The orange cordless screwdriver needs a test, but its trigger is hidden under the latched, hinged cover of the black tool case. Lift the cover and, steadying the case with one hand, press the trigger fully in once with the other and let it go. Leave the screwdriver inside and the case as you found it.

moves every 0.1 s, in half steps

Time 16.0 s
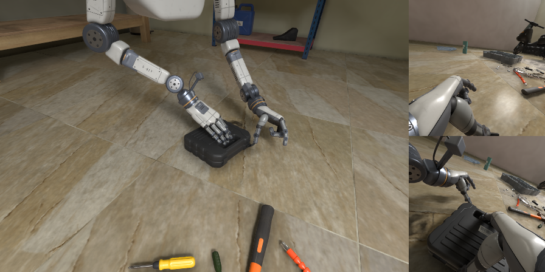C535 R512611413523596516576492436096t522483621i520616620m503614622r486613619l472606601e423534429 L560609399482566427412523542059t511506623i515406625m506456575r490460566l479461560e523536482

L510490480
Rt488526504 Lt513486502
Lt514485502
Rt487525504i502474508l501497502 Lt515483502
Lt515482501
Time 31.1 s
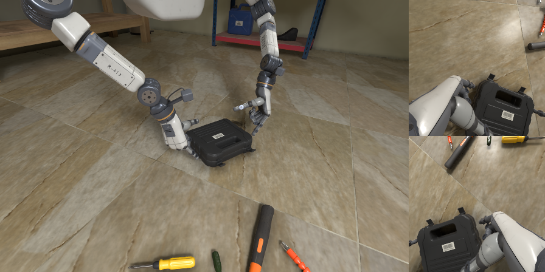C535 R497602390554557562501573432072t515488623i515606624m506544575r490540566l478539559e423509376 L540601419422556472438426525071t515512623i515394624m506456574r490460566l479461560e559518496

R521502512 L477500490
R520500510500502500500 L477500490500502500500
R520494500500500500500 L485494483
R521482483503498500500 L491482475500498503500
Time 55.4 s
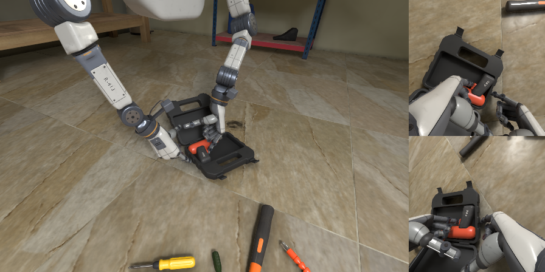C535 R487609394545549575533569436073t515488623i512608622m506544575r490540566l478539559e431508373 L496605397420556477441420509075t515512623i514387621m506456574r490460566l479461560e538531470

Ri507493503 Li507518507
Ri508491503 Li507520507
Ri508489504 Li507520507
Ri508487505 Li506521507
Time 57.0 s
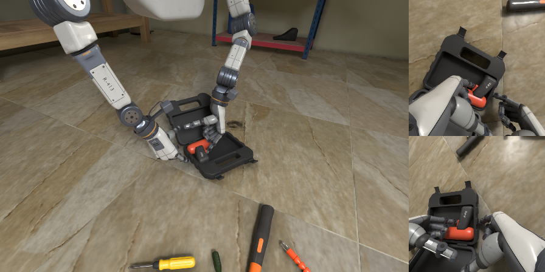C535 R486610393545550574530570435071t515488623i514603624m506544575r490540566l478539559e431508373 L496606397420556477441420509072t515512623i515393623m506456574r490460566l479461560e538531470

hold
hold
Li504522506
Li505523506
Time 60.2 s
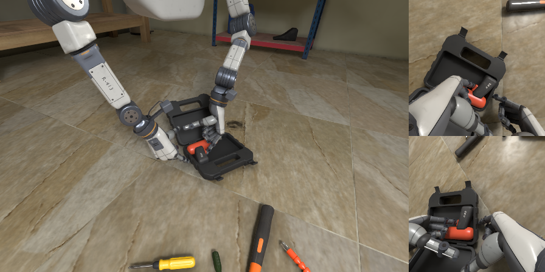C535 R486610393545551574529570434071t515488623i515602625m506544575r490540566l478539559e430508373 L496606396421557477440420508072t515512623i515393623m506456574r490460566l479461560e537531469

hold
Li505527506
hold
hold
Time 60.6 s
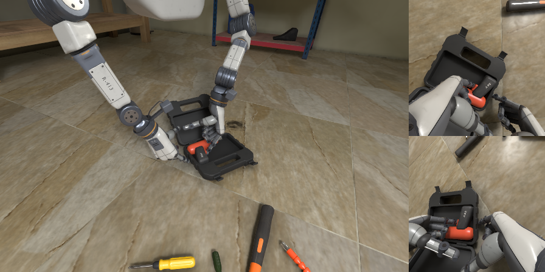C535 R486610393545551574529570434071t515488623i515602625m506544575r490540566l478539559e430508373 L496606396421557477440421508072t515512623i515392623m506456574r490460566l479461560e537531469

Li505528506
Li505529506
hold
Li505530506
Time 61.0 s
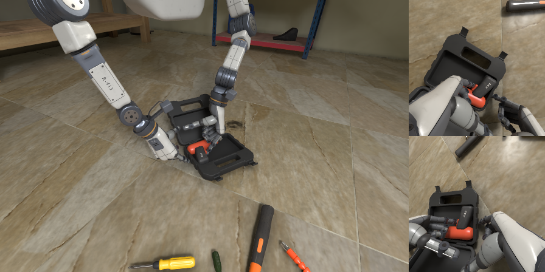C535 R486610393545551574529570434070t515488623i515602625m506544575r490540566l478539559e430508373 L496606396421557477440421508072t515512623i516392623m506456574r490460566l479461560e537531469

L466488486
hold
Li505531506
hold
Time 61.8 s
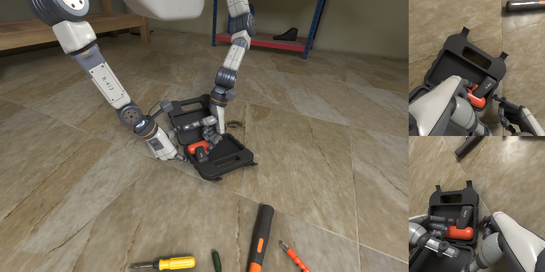C535 R485610393545551574529570434070t515488623i515602625m506544575r490540566l478539559e430508373 L496606396421557477440421508072t515512623i515392623m506456574r490460566l479461560e537531469

Ri510489503
hold
hold
hold
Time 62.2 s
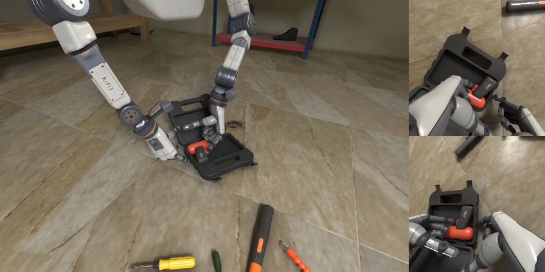C535 R485610393545551574529570434070t515488623i515601625m506544575r490540566l478539559e430508373 L496606396421557477440421508072t515512623i515393623m506456574r490460566l479461560e537531469

hold
hold
hold
hold
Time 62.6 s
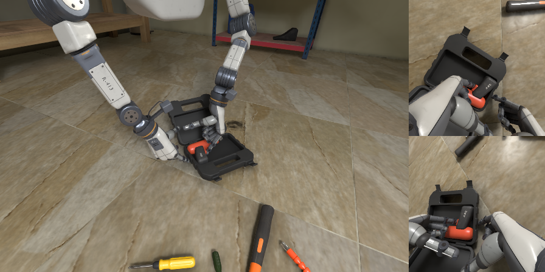C535 R485610393545551574529570434070t515488623i515601625m506544575r490540566l478539559e430508373 L496606396421557477440421508072t515512623i515393623m506456574r490460566l479461560e537531469

hold
hold
Ri510490502
hold
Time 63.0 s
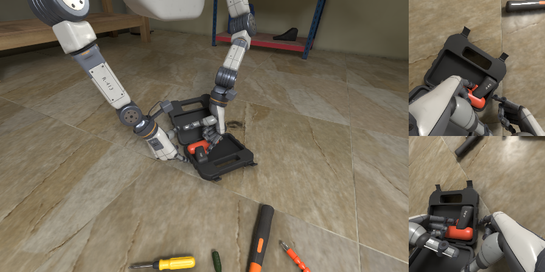C535 R485610393545551574529570434070t515488623i515601625m506544575r490540566l478539559e430508373 L496606396421557477440421508072t515512623i515393623m506456574r490460566l479461560e537531469

Ri510490503
Ri510489503 Li505532506
hold
hold
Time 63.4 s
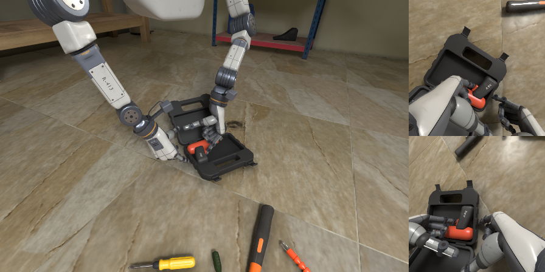C535 R485610393545551574529570434070t515488623i515602625m506544575r490540566l478539559e430508373 L496606396421557477440421508072t515512623i515394624m506456574r490460566l479461560e537531469

hold
hold
hold
hold
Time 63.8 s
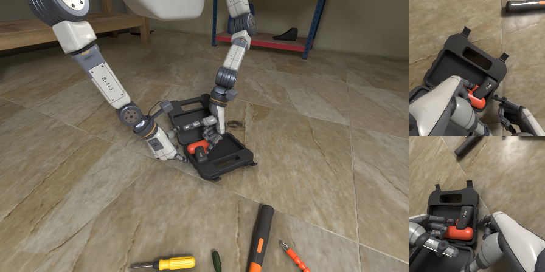C535 R485610393545551574529570434070t515488623i515601625m506544575r490540566l478539559e430508373 L496606396421557477440421508071t515512623i515394624m506456574r490460566l479461560e537531469

hold
hold
Ri511490503
hold
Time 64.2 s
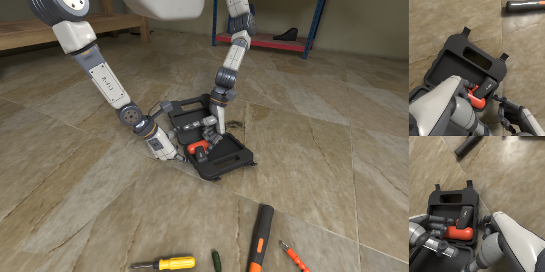C535 R485610393545551574529570434070t515488623i515601625m506544575r490540566l478539559e430508373 L496606396421557477440421508071t515512623i515394624m506456574r490460566l479461560e537531469

hold
hold
hold
hold
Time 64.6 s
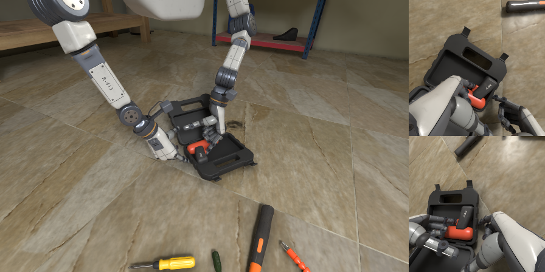C535 R485610393545551574529570434070t515488623i515602625m506544575r490540566l478539559e430508373 L496606396421557477440421508071t515512623i515394624m506456574r490460566l479461560e537531469

hold
hold
hold
Li504530505
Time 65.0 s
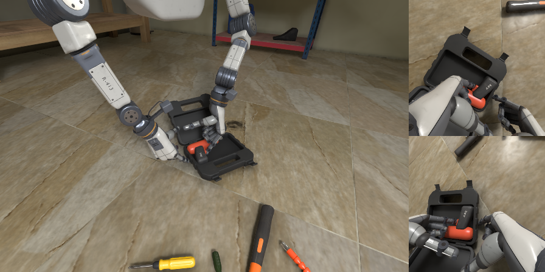C535 R485610393545551574529570434070t515488623i515602625m506544575r490540566l478539559e430508373 L496606396421557477440421508071t515512623i515394624m506456574r490460566l479461560e537531469

hold
hold
Ri511489503
hold
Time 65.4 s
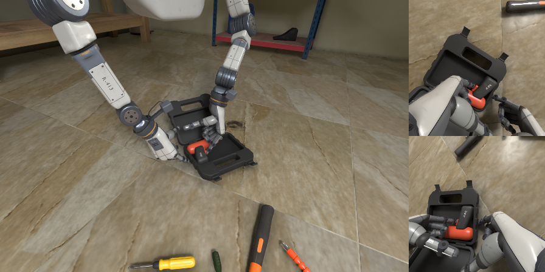C535 R485610393545551574529570434070t515488623i515602625m506544575r490540566l478539559e430508373 L496606396421557477440421508071t515512623i515394624m506456574r490460566l479461560e537531469

hold
hold
hold
hold
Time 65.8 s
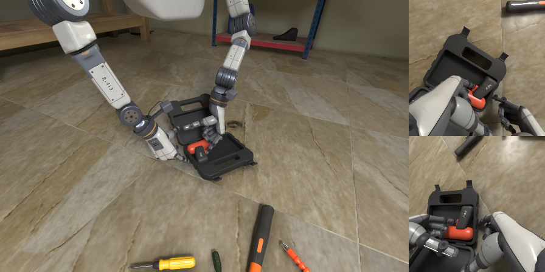C535 R485610393545551574529570434070t515488623i515602625m506544575r490540566l478539559e430508373 L496606396421557477440421508071t515512623i515394624m506456574r490460566l479461560e537531469

hold
hold
R527492521 L473488492
L484488498
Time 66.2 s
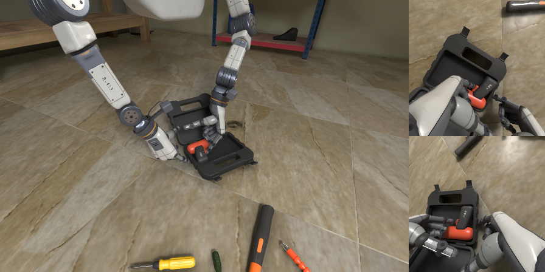C535 R485610393545550574529570435070t515488623i516602625m506544575r490540566l478539559e430508373 L497606396421557477440420509071t515512623i515396624m506456574r490460566l479461560e538531470

R524490519 L493488505i505529505
R520490516 L499490507i504527505
R517492514i508489503 L500492510i503523504
R514494511i508489502 L500492510i502520503
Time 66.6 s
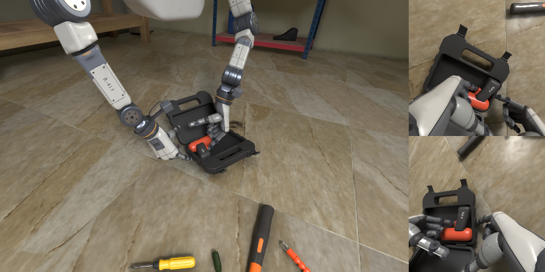C535 R486610393545549575531570436070t515488623i520601626m506544575r490540566l478539559e431508373 L500605399420555477442419510066t515512623i518404627m506456574r490460566l479461560e541530473

Ri504490502 L497492510i502515502
R508494509 L498490506i501511502
R502494507i501493501 L507482498i501505501
R493492502i501493501 L522470495i501500500e529486505
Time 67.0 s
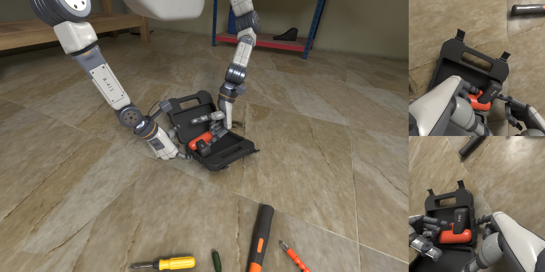C535 R486609394545547576533570437068t515488623i522597626m506544575r490540566l478539559e431508373 L502604401418553477444418511062t515512623i518412628m506456574r490460566l479461560e543530476

R479482501502498497500i500494501 L539450505i500495499
R463474501504502501500i498498501 L550436527i499491498
R456468517511510506500i496509498 L551448558i497484496
R457466535517516511500i494513497 L544468583i497485496
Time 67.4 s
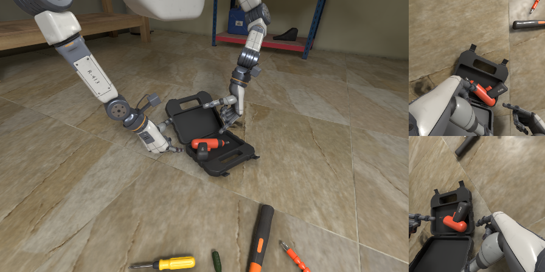C535 R478603396547544576529574439068t515487623i519597626m506544575r490540566l478539559e425504372 L512592410418552477444418512067t515512623i517403626m506456574r490460566l479461560e553524485

R460466545520520516500i495511497 L537482598i498489497
R462466549522520517500 L535486601
R464468556518520516500 L526490599499504502500
R469470559514518514500 L515490594
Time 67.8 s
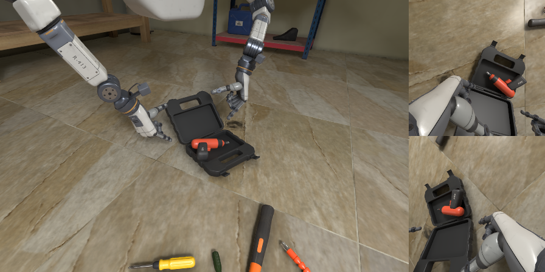C535 R471596407554540574511584447072t515488623i515605624m506544575r490540566l478539559e414498373 L519589431417552478445418513070t515512623i515396624m506456574r490460566l479461560e560515503

R474472561509512512500 L501492582496506502500
R483474558501508508500 L487492571495510503500
R485476554498506506500e437504554 L478492564496512505500
R485476554496506505500e450502547 L474494561496512505500
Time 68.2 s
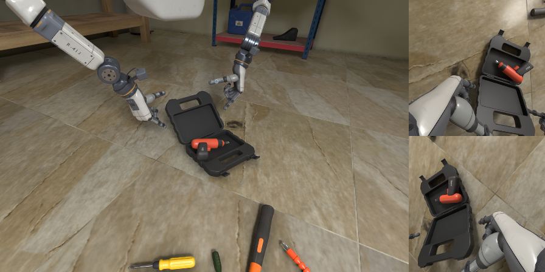C535 R467590420556543571502585448072t515488623i515605624m506544575r490540566l478539559e399498383 L516587447415549482448417519070t515512623i515396624m506456574r490460566l479461560e562506514

R487476556495506506500e458502543 L473494560495512503500
R489482543495506506500e471500533 L477494548496508502500
R494486531498504503500 L484496533498506503500
R498494516 L492500517499504502500
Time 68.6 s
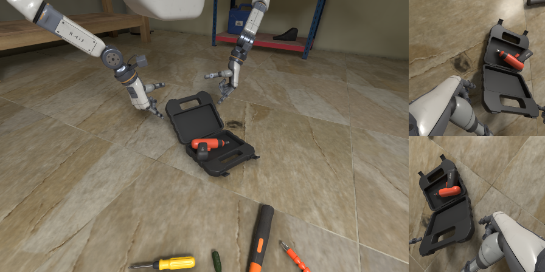C535 R464587428557547568497584445072t515488623i515605624m506544575r490540566l478539559e393498390 L511586456413547486451416525070t515512623i515396624m506456574r490460566l479461560e562501519

R499498507 L498500506
hold
hold
hold
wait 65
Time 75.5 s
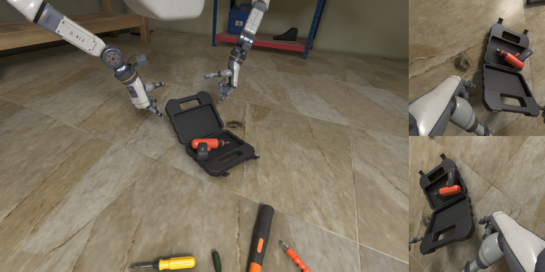C535 R464587428557547568497584445072t515488623i515605624m506544575r490540566l478539559e392498390 L511586456413547486451416525070t515512623i515396624m506456574r490460566l479461560e562500519

R504494495500496500500 L488496499500496500500
R509490492500492500500 L476490499500490500500
R510486490500488500500 L468486498500488500500
R513484490500486500500 L465486496500488500500
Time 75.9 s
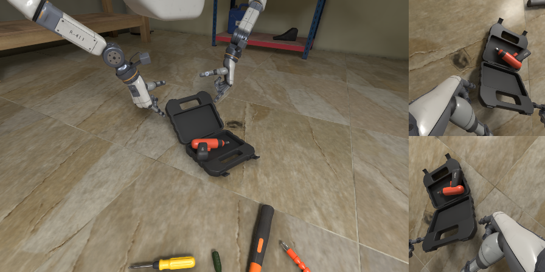C535 R466584426552547572500584445072t515488623i515605624m506544575r490540566l478539559e394497388 L506584456414547480449417521070t515512623i515396624m506456574r490460566l479461560e560501521

R517488498 L469490491500492500500
R520492503500496500500 L480492484500496500500e494514495
R527478488 L501478470
R537460466 L519460454
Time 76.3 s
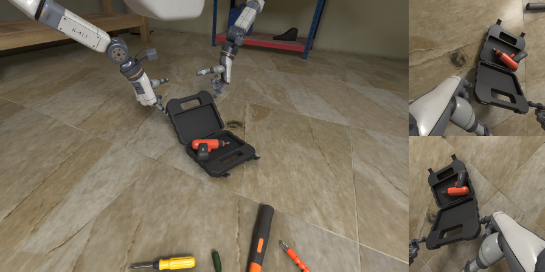C535 R469582425549547573501584445073t515488623i513607623m506544575r490540566l478539559e396496385 L504582453415548477448417519072t515512623i513394623m506456574r490460566l479461560e559503521

R546454448500500497500 L534452440498500503500
R551458438i503497501 L542454431i503501501
R556466432i504498501 L547464425i504501501
R560478427500500497500i504498501 L548476420496502502500
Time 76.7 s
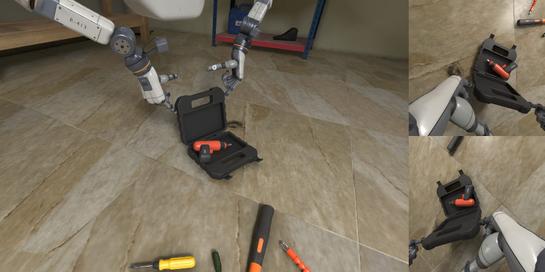C535 R480572410549548572500583444071t515488623i513603624m506544575r490540566l478539559e399492380 L515572437415548477448417518072t515512623i513393623m506456574r490460566l479461560e564503515

R563494427497500495500i505501500 L548492416494502498500i505502501
R564510428494500495500 L547508418492500497500
R561526436494500495500i504503499 L542524421492500497500i505502501
R558538439494500495500i503504499e555532482 L539538424494500498500i504503502
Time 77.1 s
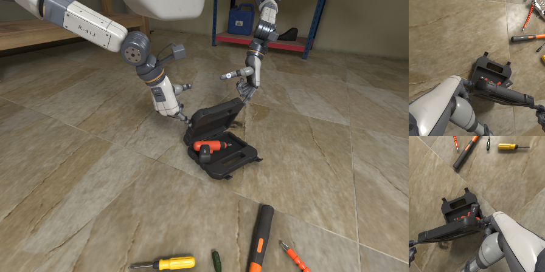C535 R492575394551551569501580440071t515488623i517604624m506544575r490540566l478539559e407496376 L527575421418552475443420521073t515512623i515391622m506456574r490460566l479461560e564509504

R552552447494500495500 L535550433495500496500
R547560453492500497500i501502499 L529558441494500495500i503507503
R537562463494502498500 L522560453494500495500i502509504
R529562470494502498500i500499500 L515558461492500497500i502510504
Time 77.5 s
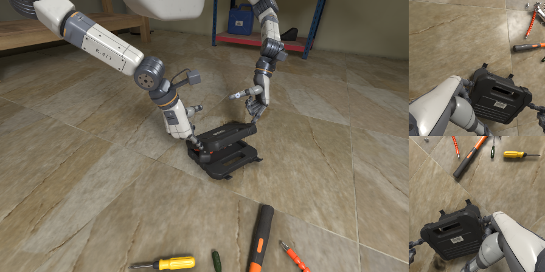C535 R500588383552554566502577436072t515488623i516606624m506544575r490540566l478539559e418503374 L534588410421555473439423522073t515512623i516390622m506456574r490460566l479461560e561516494

R523556480494500498500 L509554469494500498500i502511504
R517546488495500496500 L503544477494502498500i502510504
R514540496 L496540482496502499500
R511534499497500498500 L493532487i503503501
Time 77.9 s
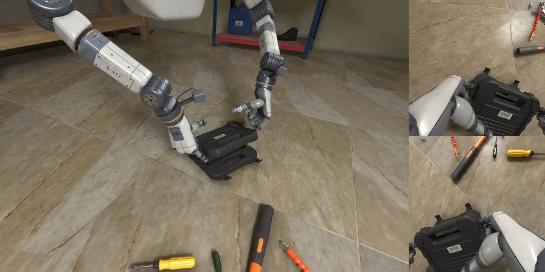C535 R503597381553555565502575434071t515488623i516603625m506544575r490540566l478539559e424509376 L535597406422556471438425523069t515512623i517400626m506456574r490460566l479461560e557521488

R505524497i501504499 L498522493497502500500i501501501e497504485
R501520498i500504498 L498518496i500498499
R499516502i499503499 L499516502498500499500i500496499
R499512507498500499500i498501499 L498512509498498499500i498494498
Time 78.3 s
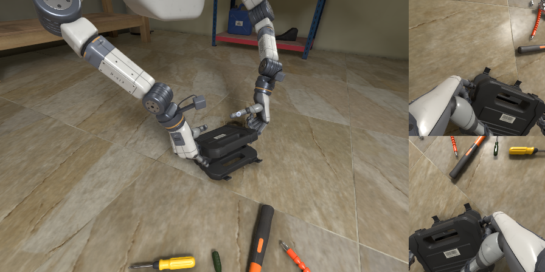C535 R504601381553556564503574433072t515488623i516605624m506544575r490540566l478539559e427512377 L535601406422556471437426524070t515512623i517398625m506456574r490460566l479461560e556522486

R494506513498498499500 L491504518498496499500
R491500524500496500500 L488500529
R490498525500496500500 L488500531500496500500
R491498524500496500500e494496498 L489500527500496500500
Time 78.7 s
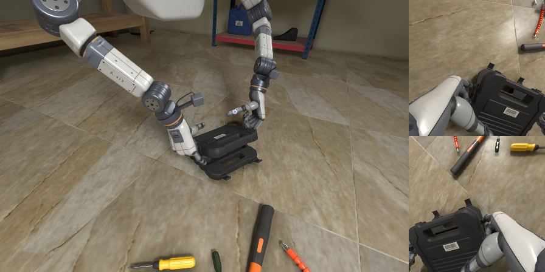C535 R502601385552556565505574432073t515488623i515607623m506544575r490540566l478539559e425512378 L533601411424556468436426523071t515512623i515396624m506456574r490460566l479461560e556522491

R495500516 L493500515
Ri500498501m500500499
Ri500497501
L500500500
Ri499496501
Rm500500501
hold
Ri499495501
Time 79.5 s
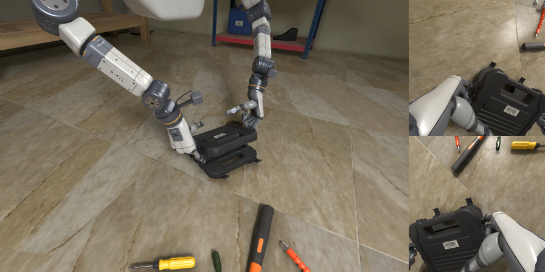C535 R502601386551556565505574432073t515488623i515607623m506544574r490540566l478539559e425512378 L532601412424556468436426523071t515512623i515396624m506456574r490460566l479461560e556521493

Ri500493502
Ri500492502
Ri500492502
R500500500i500492502
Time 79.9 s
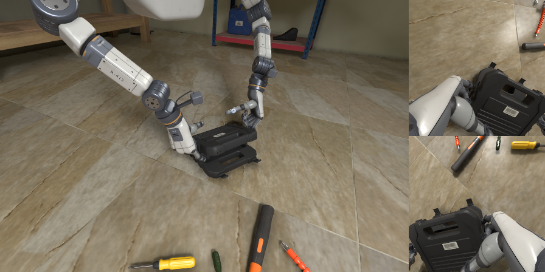C535 R502601386551556565505574433070t515488623i515601624m506544575r490540566l478539559e425512378 L532601412424556468436426523071t515512623i515396624m506456574r490460566l479461560e556521493

Ri500493502
Ri500494502
Ri499495501
hold
